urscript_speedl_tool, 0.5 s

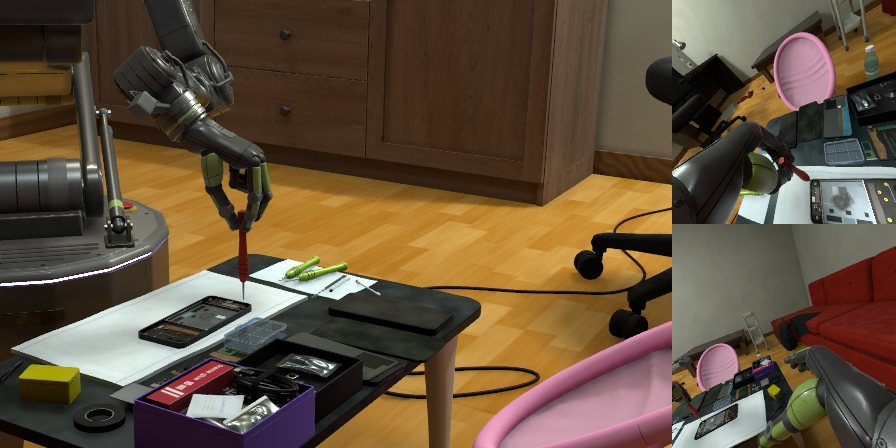R -563 277 1194, 85 50 16, 31 -22 -93, 96, tips 15 -12 123, 21 106 124, 4 106 125, -13 107 122, -28 104 102. L -119 395 1339, 12 99 -7, -99 12 7, 0, tips 13 -40 124, 24 -56 126, 6 -53 124, -11 -43 56, -22 -42 51. Camera 796, 1 28 96, 100 -2 0

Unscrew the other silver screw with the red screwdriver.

speedl(in_tool([0.000, 0.000, 0.000, 0.00, 0.00, 0.00]), a=5) # right
rq_move(0) # right
set_thumb([0.000, 0.000, 0.000]) # right
set_index([0.000, 0.000, 0.000]) # right
set_middle([0.000, 0.000, 0.000]) # right
set_ring([0.000, 0.000, 0.000]) # right
set_little([0.000, 0.000, 0.000]) # right
speedl(in_tool([-0.005, -0.006, 0.003, -0.12, 0.20, 1.72]), a=5) # left
rq_move(255) # left
set_thumb([0.000, 0.000, 0.000]) # left
set_index([0.000, 0.000, 0.000]) # left
set_middle([0.000, -0.001, 0.003]) # left
set_ring([0.000, 0.000, 0.000]) # left
set_little([0.000, 0.000, 0.000]) # left
